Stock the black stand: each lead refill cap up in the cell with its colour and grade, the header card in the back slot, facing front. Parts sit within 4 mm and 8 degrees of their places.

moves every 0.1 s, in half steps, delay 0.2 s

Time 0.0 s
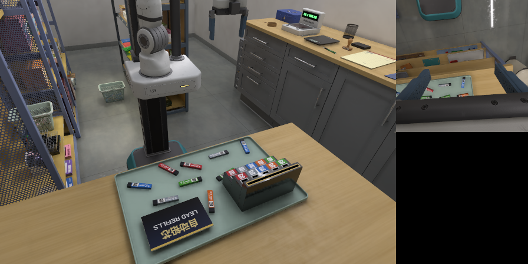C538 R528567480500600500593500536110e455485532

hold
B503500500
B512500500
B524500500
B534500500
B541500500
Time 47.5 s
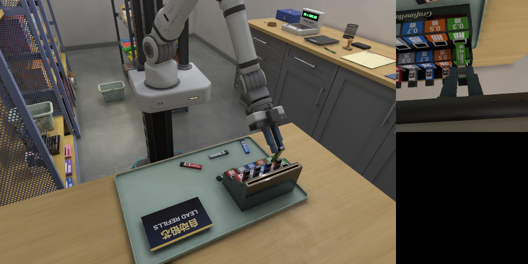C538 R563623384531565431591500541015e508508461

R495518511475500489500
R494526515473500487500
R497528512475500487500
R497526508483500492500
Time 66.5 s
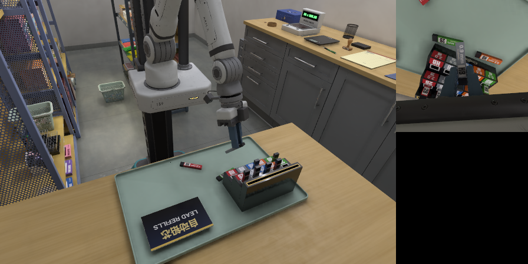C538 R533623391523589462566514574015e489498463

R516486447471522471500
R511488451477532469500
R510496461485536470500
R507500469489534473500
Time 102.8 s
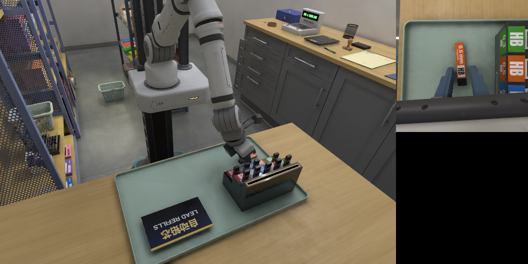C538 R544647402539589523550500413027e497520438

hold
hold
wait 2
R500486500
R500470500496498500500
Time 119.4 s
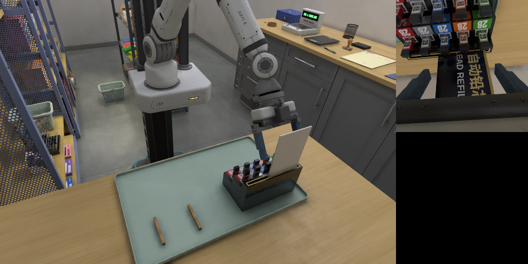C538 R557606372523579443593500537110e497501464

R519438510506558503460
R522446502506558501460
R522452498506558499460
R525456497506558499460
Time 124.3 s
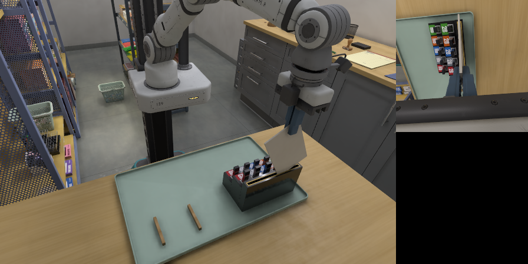C538 R553587362515599506541500409003e501520440

R473526487524500450500
R475532489523500452500
R479538492521500454500
R481540492521500456500
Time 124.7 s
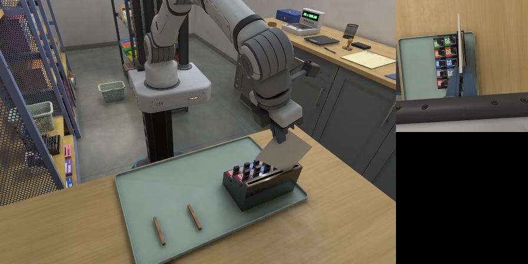C538 R547593359547586521541500409003e490521433

R483542492519500458500
R485542492518500462500
R485538494516500468500
R485536494513500473500
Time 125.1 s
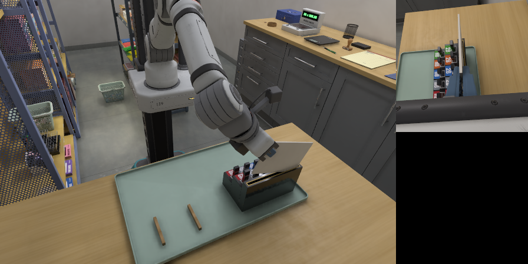C538 R544601358567568530541500409003e483529425

R488536497511500477500
R490536497508500481500
R492532497507500487500
R492524497505500490500
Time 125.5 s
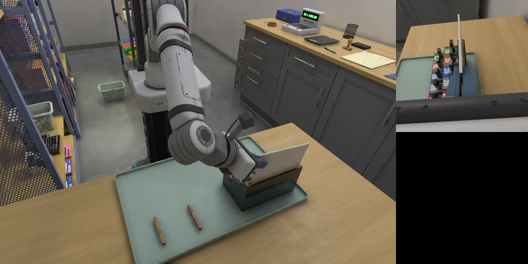C538 R541608356578552535541499409003e480538419

R494514499
R496506500
R498502500
R498502500
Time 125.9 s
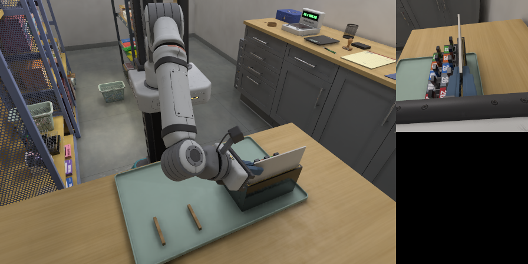C538 R540611356581547536541499409003e479541417

hold
hold
R498500500500500502527
hold
R500500500
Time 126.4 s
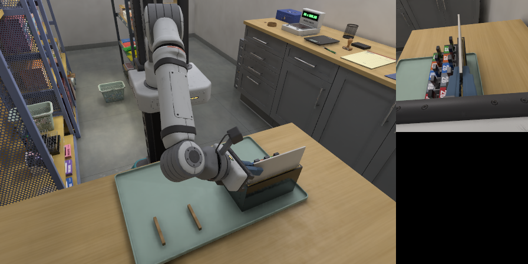C538 R539612356581547536541500409003e478542416

hold
hold
hold
R498498500
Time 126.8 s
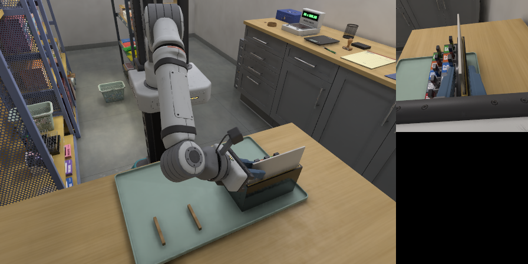C538 R539612356580547536541500409030e479542416

R494494497
R489490495
R479480492
R473472489
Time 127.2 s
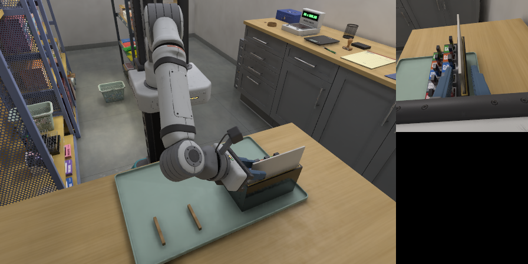C538 R538610355580548536541500409030e478542416

R467460486
R466454484500500500530
R468448484
R473448487
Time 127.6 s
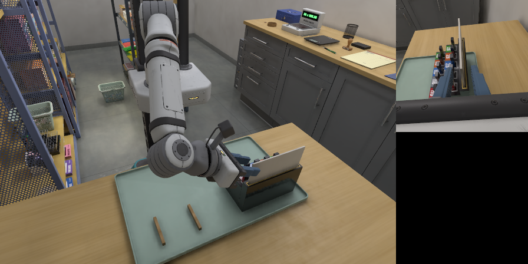C538 R532603352580548536541500409030e474540417

R481456492
R487468494
R492482497
hold
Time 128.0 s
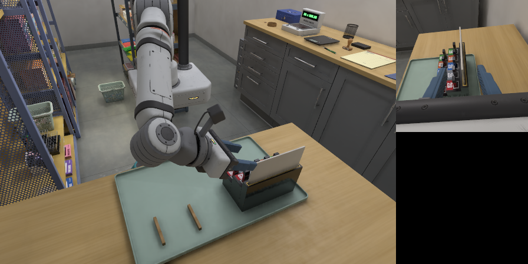C538 R527594350580548536541500409060e472538417

hold
hold
hold
hold
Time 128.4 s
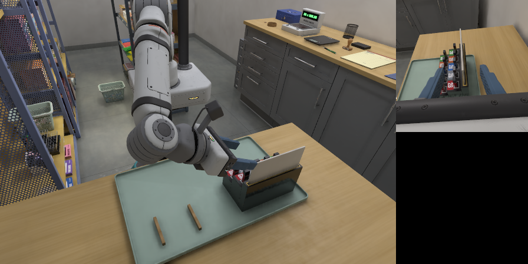C538 R527594350580548536541500409060e472538417

hold
hold
hold
hold
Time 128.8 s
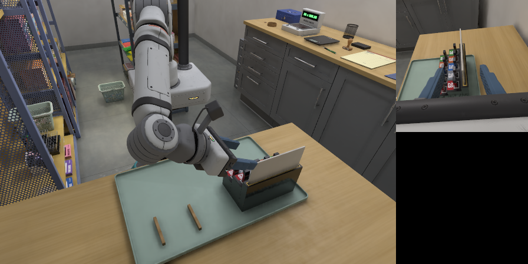C538 R527594350580548536541500409060e472538417

hold
hold
hold
hold
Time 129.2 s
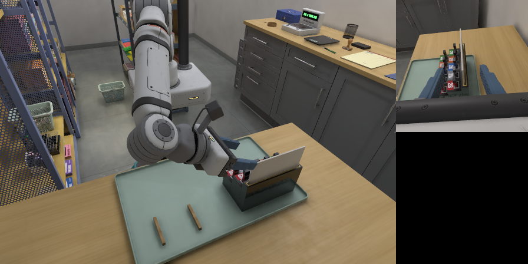C538 R527594350580548536541500409060e472538417

done
